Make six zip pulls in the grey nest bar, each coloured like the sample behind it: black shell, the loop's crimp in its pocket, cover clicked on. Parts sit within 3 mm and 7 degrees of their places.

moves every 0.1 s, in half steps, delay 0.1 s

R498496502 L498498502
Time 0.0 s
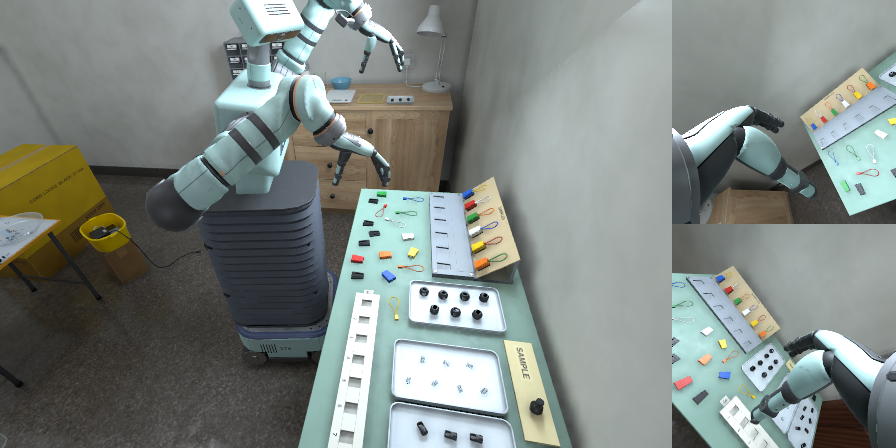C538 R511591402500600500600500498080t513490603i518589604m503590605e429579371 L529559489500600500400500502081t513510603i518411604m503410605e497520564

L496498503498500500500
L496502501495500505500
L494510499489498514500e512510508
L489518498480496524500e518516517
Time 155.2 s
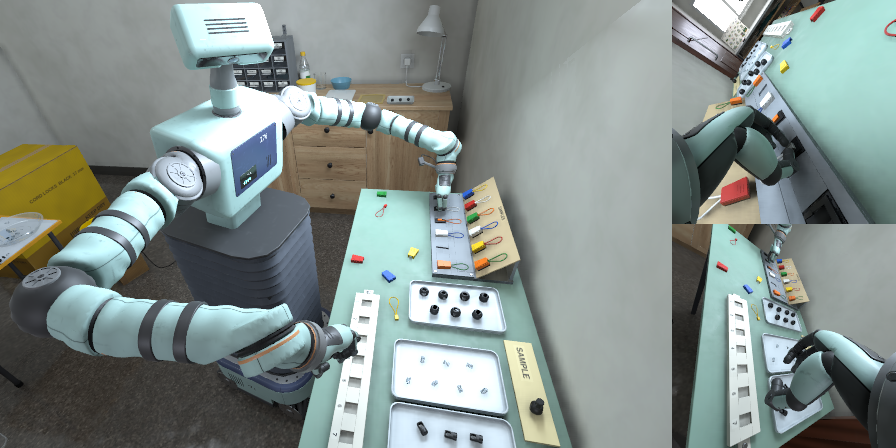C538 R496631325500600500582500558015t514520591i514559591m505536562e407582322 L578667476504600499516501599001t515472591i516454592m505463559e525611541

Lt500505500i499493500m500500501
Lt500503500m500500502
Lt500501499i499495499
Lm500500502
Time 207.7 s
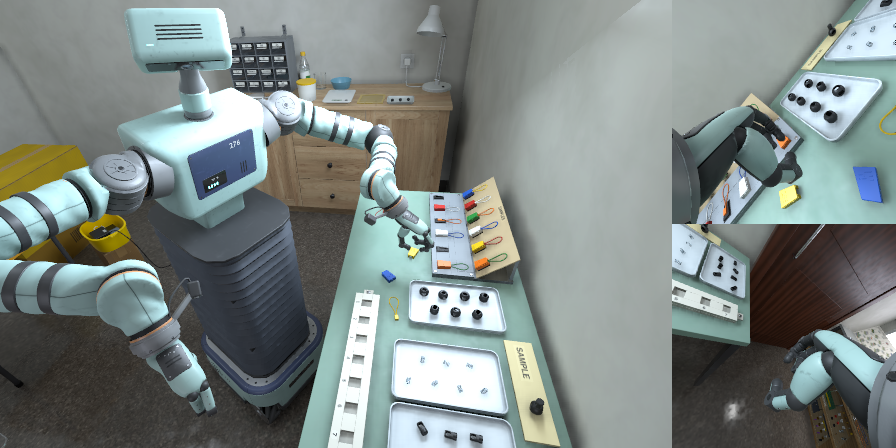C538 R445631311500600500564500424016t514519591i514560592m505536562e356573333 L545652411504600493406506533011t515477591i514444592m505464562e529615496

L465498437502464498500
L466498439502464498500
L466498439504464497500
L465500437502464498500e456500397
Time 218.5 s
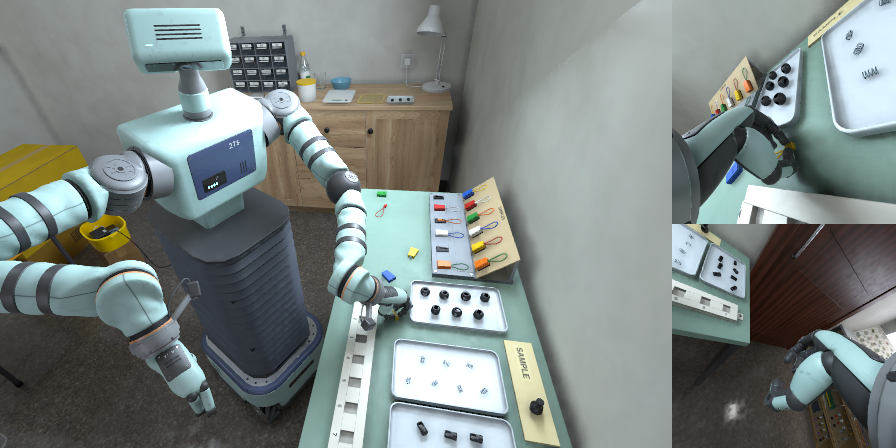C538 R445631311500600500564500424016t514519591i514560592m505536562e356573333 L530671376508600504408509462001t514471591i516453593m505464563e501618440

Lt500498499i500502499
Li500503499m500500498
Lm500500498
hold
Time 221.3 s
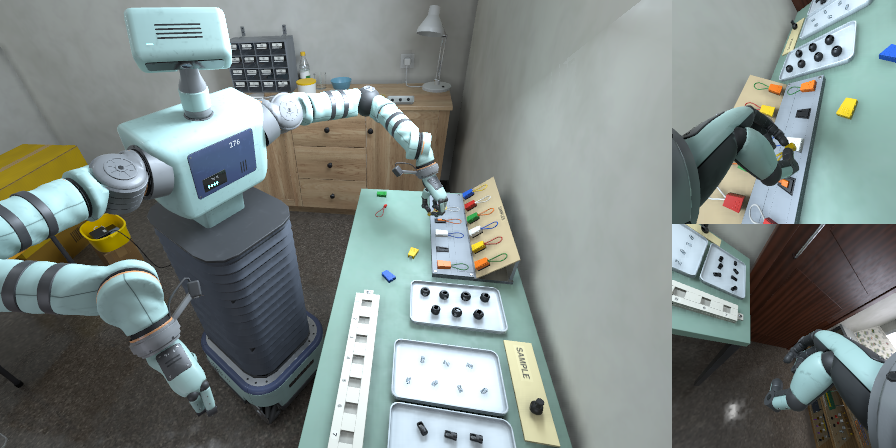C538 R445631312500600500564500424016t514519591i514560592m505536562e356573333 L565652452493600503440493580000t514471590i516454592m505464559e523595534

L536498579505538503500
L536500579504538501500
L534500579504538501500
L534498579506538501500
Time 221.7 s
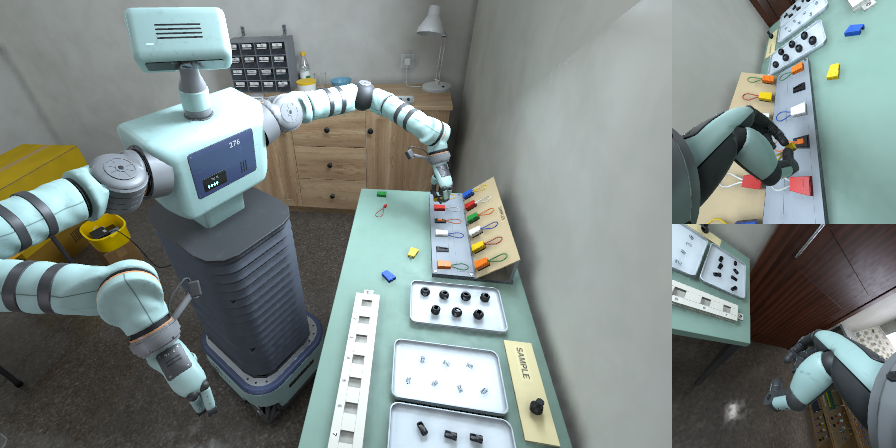C538 R445631312500600500564500424016t514519591i514560592m505536562e356573333 L574652470493599508465490593000t514471590i516454592m505464559e520592539

L533498577506538499500
L531502576505538495500
L528506570505536493500
L518518551504530489500
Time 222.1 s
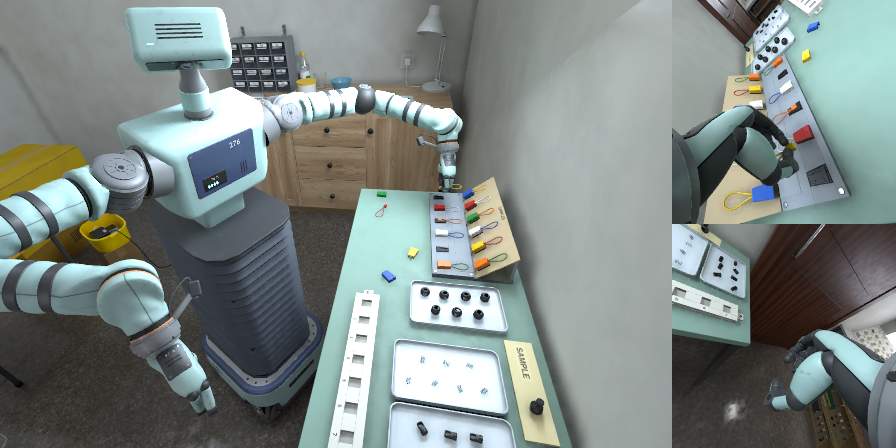C538 R445631312500600500564500424016t514519591i514560592m505536562e356573333 L582653487498599512492488599000t514471590i516454592m505464559e520595538

L508528531503522483500
L501526514502516481500
L497520505501512482500
L496510501500506488500
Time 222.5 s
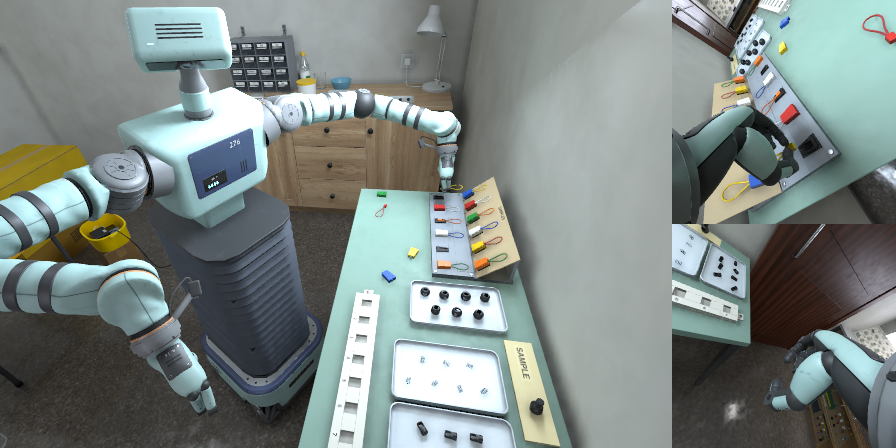C538 R445631312500600500564500424016t514519591i514560592m505536562e356573333 L584659493512598513507486599000t514471590i516454592m505464559e519598539

hold
L498496500500500498500
hold
hold
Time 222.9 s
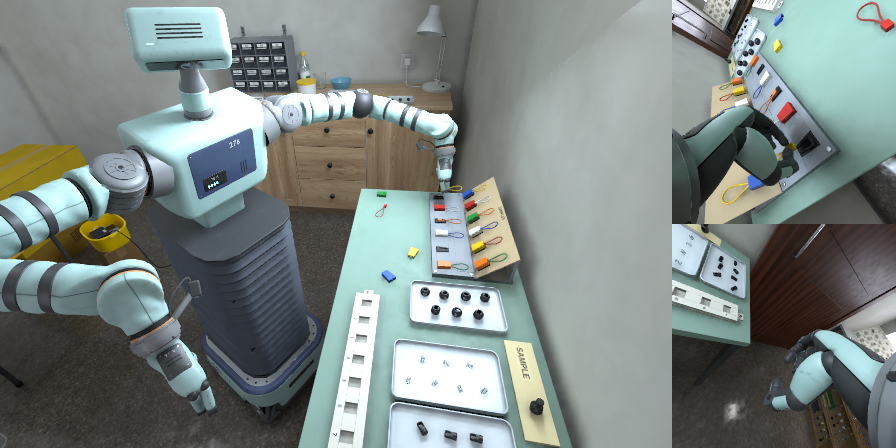C538 R445631312500600500564500424016t514519591i514560592m505536562e356573333 L584660493516598513508486599000t514471590i516454592m505464559e518599541

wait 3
L498496498
L497496496
hold
hold
L498498500
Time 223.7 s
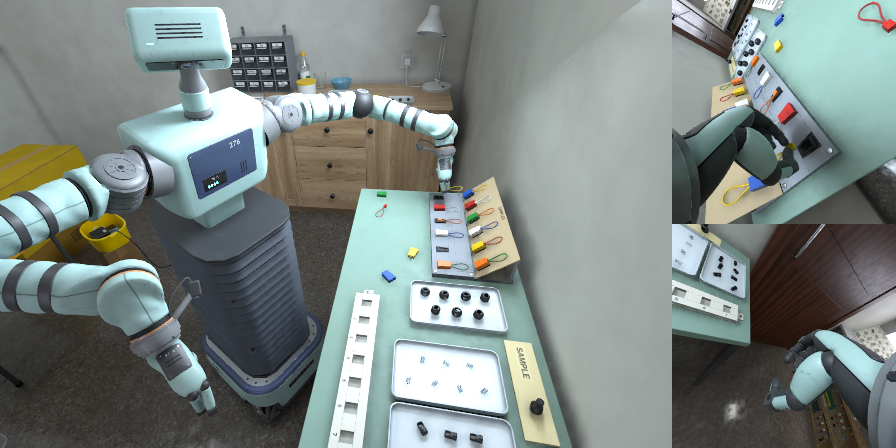C538 R445631312500600500564500424016t514519591i514560592m505536562e356573333 L584660492516598513508486599000t514471590i516454592m505464559e518599541

hold
hold
L492504502501500504500
L486510503502498508500
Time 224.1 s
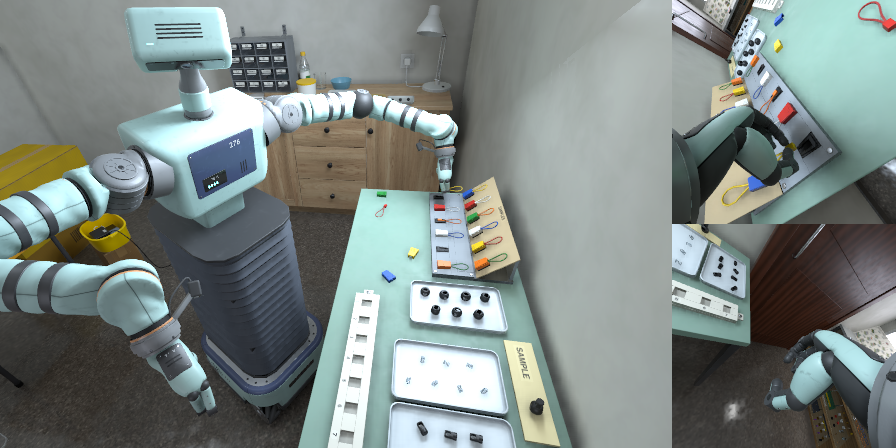C538 R445631312500600500564500424016t514519591i514560592m505536562e356573333 L584660492515598513508486599000t514471590i516454592m505464559e518599540

L488514502500498510500
L492516502500498510500
L494514501
L498508500
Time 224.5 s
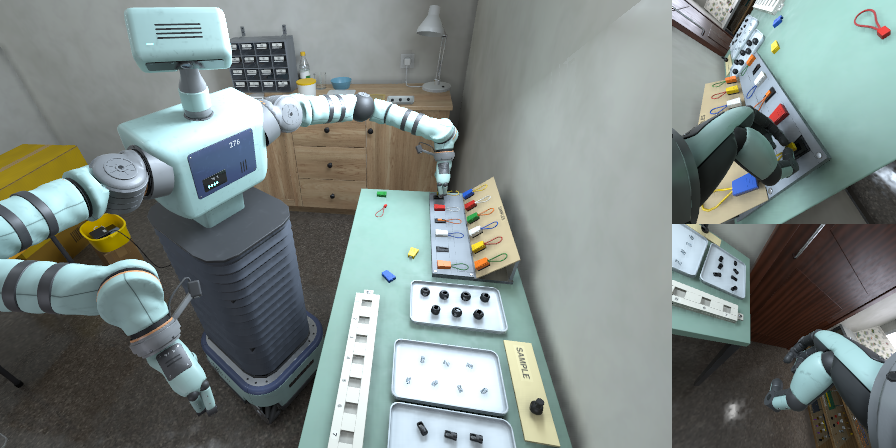C538 R445631312500600500564500424016t514519591i514560592m505536562e356573333 L582664493508599513507486599000t514471590i516454592m505464559e518601539

L498506500
hold
L496500501
hold
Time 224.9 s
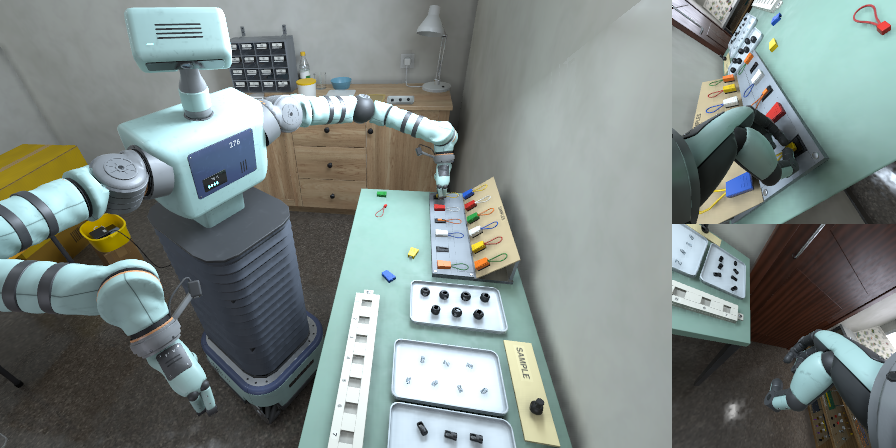C538 R445631312500600500564500424016t514519591i514560592m505536562e356573333 L582666493508599513507486599000t514471590i516454592m505464559e518602539

L496498499
L496496499498500502500
L498498500491502508500
L500498502485502515500
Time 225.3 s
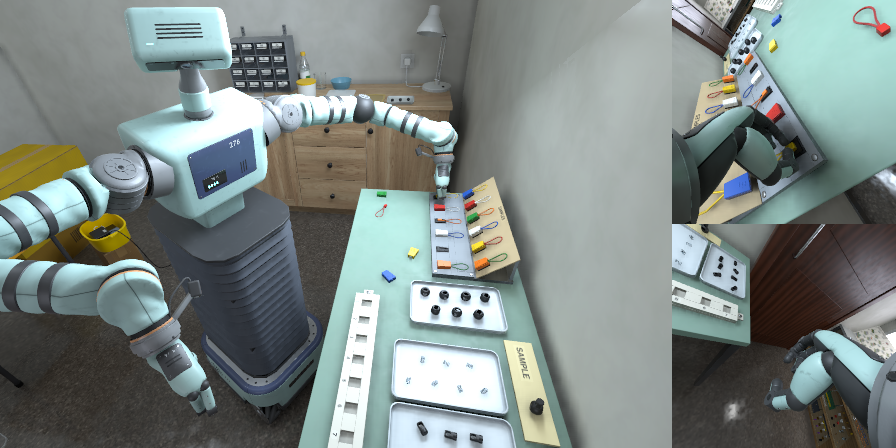C538 R445631312500600500564500424016t514519591i514560592m505536562e356573333 L581666492506599512508488599000t514471590i516454592m505464559e518603539

L503500504483502520500
L503500504483502520500
L498498500490502510500
L496496501496500503500
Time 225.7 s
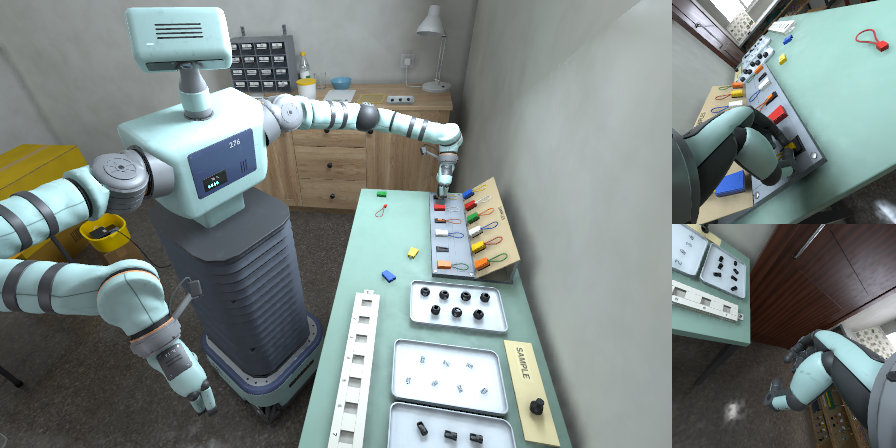C538 R445631312500600500564500424016t514519591i514560592m505536562e356573333 L582667492493600500510501599000t514471590i516454592m505464559e521607532

hold
hold
hold
Lt500499500i500501500
Lt499500500i500501500
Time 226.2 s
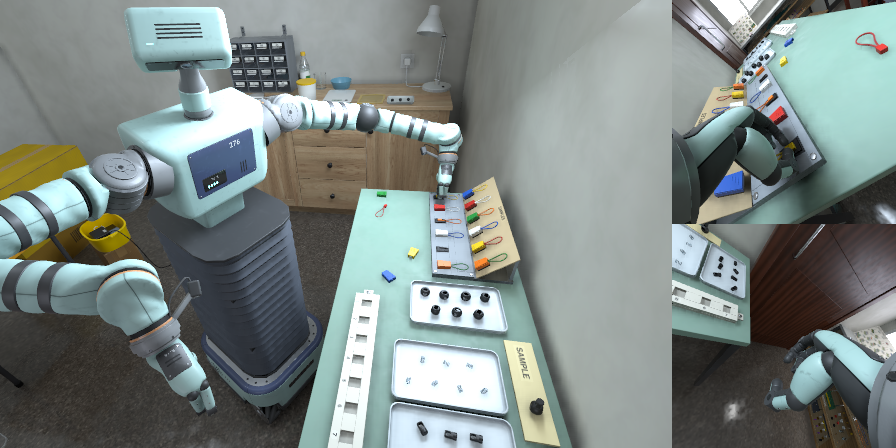C538 R445631312500600500564500424016t514519591i514560592m505536562e356573333 L582667493493600499510502599000t514471590i516454592m505464559e521608532

Lt500501500i500499500
Lt500502500i500498500
Lt500503500i499497500
Lt500504500i499493500m500500501
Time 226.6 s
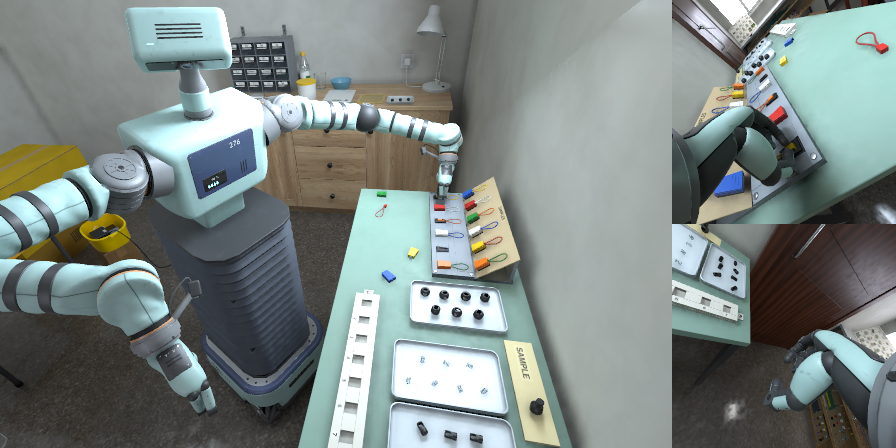C538 R445631312500600500564500424016t514519591i514560592m505536562e356573333 L582667493493600499510502599001t514472591i516453592m505464559e521608532

Lt500502500m500500502
Lt501500500
Lm500500502
hold
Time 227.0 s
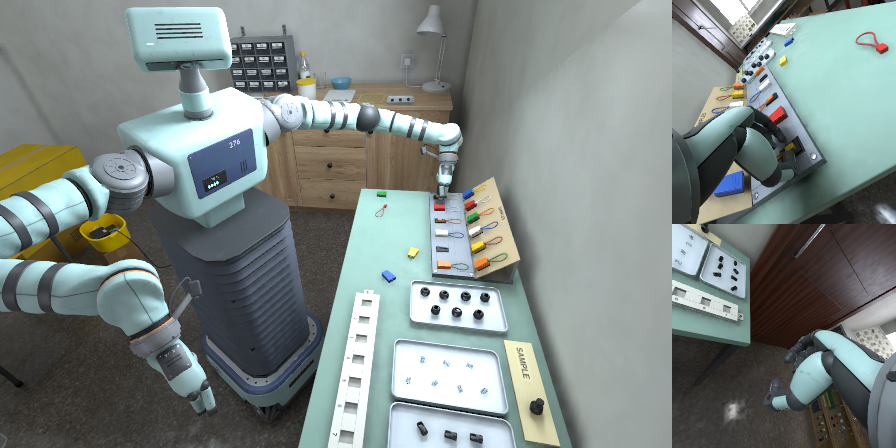C538 R445631312500600500564500424016t514519591i514560592m505536562e356573333 L582667493493600499510502599007t515475591i515446592m505464561e521608532

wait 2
L498474500500498500500t499506500i499495499
L498450500500494500500t499508501i499494499
L498434500500482498500
L496428499500470498500t500503500
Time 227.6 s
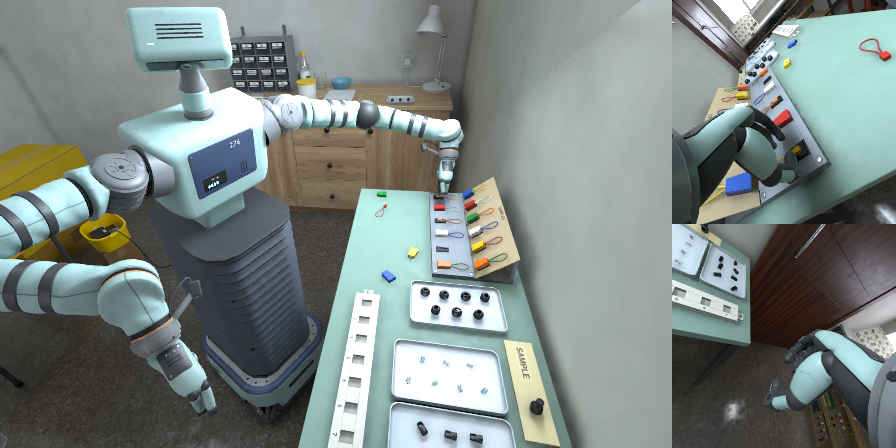C538 R445631312500600500564500424016t514519591i514560592m505536562e356573333 L582662493493600499508501600013t514479591i514442591m505464562e521605534

L492428491500464498500
L488432480500462500500
L480450461500464500500
L473470444500464498500e490440514
